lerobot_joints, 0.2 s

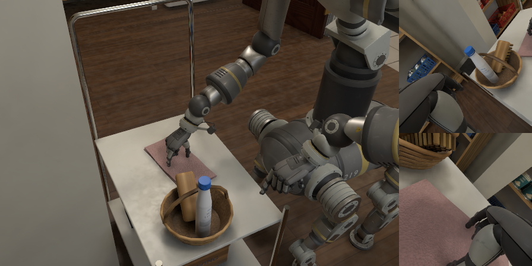R joints 19 12 -11 79 11 -29 -1, 523 -190 462, 0 0 -100, 98 17 0, 44, tips 13 0 104, 12 77 105, 5 36 63, -9 34 56, -18 33 51. L joints 53 73 -85 134 -8 -52 80, 430 216 677, 0 0 -100, -97 26 0, 61, tips 13 11 103, 13 -89 104, 5 -37 62, -9 -34 55, -18 -33 50. Torso joints 143. Camera 902 670 1366, -36 -68 -64, -89 46 2
{"right_j1.pos": 18.6, "right_j2.pos": 12.1, "right_j3.pos": -11.5, "right_j4.pos": 78.9, "right_j5.pos": 11.3, "right_j6.pos": -29.3, "right_j7.pos": -1.1, "right_grip.pos": 54, "right_thumb_x.pos": 12.7, "right_thumb_y.pos": 0.4, "right_thumb_z.pos": 104.5, "right_index_x.pos": 12.3, "right_index_y.pos": 77.3, "right_index_z.pos": 105.1, "right_middle_x.pos": 5.2, "right_middle_y.pos": 36.3, "right_middle_z.pos": 62.8, "right_ring_x.pos": -8.5, "right_ring_y.pos": 33.7, "right_ring_z.pos": 55.9, "right_little_x.pos": -18.2, "right_little_y.pos": 32.7, "right_little_z.pos": 50.5, "left_j1.pos": 53.3, "left_j2.pos": 73.4, "left_j3.pos": -84.5, "left_j4.pos": 134.2, "left_j5.pos": -7.9, "left_j6.pos": -51.8, "left_j7.pos": 80.4, "left_grip.pos": 75, "left_thumb_x.pos": 12.7, "left_thumb_y.pos": 10.6, "left_thumb_z.pos": 103.2, "left_index_x.pos": 12.9, "left_index_y.pos": -88.9, "left_index_z.pos": 103.9, "left_middle_x.pos": 5.4, "left_middle_y.pos": -36.6, "left_middle_z.pos": 62.4, "left_ring_x.pos": -8.6, "left_ring_y.pos": -33.7, "left_ring_z.pos": 55.3, "left_little_x.pos": -18.0, "left_little_y.pos": -32.8, "left_little_z.pos": 50.2, "t1.pos": 143.3}

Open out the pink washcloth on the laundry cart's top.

{"right_j1.pos": 18.6, "right_j2.pos": 12.1, "right_j3.pos": -11.4, "right_j4.pos": 79.0, "right_j5.pos": 11.2, "right_j6.pos": -29.5, "right_j7.pos": -1.0, "right_grip.pos": 58, "right_thumb_x.pos": 11.9, "right_thumb_y.pos": -0.8, "right_thumb_z.pos": 104.5, "right_index_x.pos": 13.3, "right_index_y.pos": 81.3, "right_index_z.pos": 105.1, "right_middle_x.pos": 5.9, "right_middle_y.pos": 36.3, "right_middle_z.pos": 62.4, "right_ring_x.pos": -8.6, "right_ring_y.pos": 33.8, "right_ring_z.pos": 56.2, "right_little_x.pos": -18.0, "right_little_y.pos": 32.8, "right_little_z.pos": 50.7, "left_j1.pos": 53.4, "left_j2.pos": 73.5, "left_j3.pos": -84.5, "left_j4.pos": 134.3, "left_j5.pos": -7.8, "left_j6.pos": -51.9, "left_j7.pos": 80.4, "left_grip.pos": 76, "left_thumb_x.pos": 12.7, "left_thumb_y.pos": 10.3, "left_thumb_z.pos": 103.3, "left_index_x.pos": 13.4, "left_index_y.pos": -89.0, "left_index_z.pos": 104.2, "left_middle_x.pos": 5.5, "left_middle_y.pos": -36.6, "left_middle_z.pos": 62.3, "left_ring_x.pos": -7.9, "left_ring_y.pos": -33.8, "left_ring_z.pos": 55.9, "left_little_x.pos": -17.3, "left_little_y.pos": -32.9, "left_little_z.pos": 50.6, "t1.pos": 142.9}
